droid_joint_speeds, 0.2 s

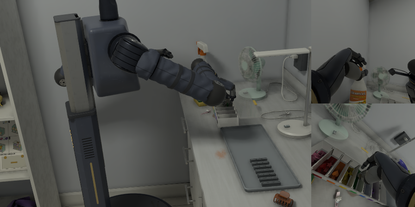R joints 58 13 -82 96 16 -97 94, 541 -1 61, 10 -3 -99, 95 -31 10, 8, tips 15 30 124, 15 63 126, 6 44 74, -9 40 66, -22 40 59. L joints -50 20 8 137 24 27 27, 354 242 231, 89 -43 -13, -32 -40 -86, 15, tips 15 -32 124, 21 -62 125, 4 -62 125, -13 -62 121, -28 -64 109. Torso joints 660. Base. Camera -164 -1438 753, 23 89 -39, 96 -28 -8

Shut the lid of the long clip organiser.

[-0.07, -0.01, -0.04, -0.07, -0.07, 0.08, 0.03, 1.00, 0.003, 0.019, -0.005, 0.005, -0.021, -0.007, 0.000, 0.000, 0.000, 0.000, 0.000, 0.000, 0.004, -0.003, 0.005, 0.00, 0.00, 0.00, 0.00, 0.00, 0.00, 0.00, 0.85, 0.000, 0.000, 0.000, 0.000, 0.000, 0.000, 0.000, 0.000, 0.000, 0.000, 0.000, 0.000, 0.000, 0.000, 0.000, 0.000, 0.000, 0.000, 0.00]
